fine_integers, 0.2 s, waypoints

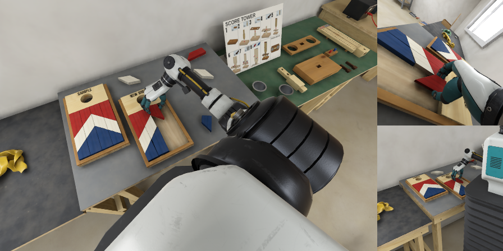R 450 -282 40, 8 22 -97, 33 92 23, 40, tips 16 19 124, 24 74 125, 7 74 125, -10 43 56, -22 42 51. Base. Head -48 60. Camera 38 -54 667, 33 -37 -87, -74 -67 0
44996,-28168,4006,5282,30384,3517,3988,1593,1886,12420,2416,7370,12546,668,7378,12508,-1050,4281,5579,-2235,4218,5082,0,0,0,-8380,10481

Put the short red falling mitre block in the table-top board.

45001,-28168,3989,5283,30385,3518,4178,1593,1686,12420,2416,7570,12546,668,7578,12508,-1067,4294,5564,-2194,4226,5085,0,-5,-3,-8373,10479
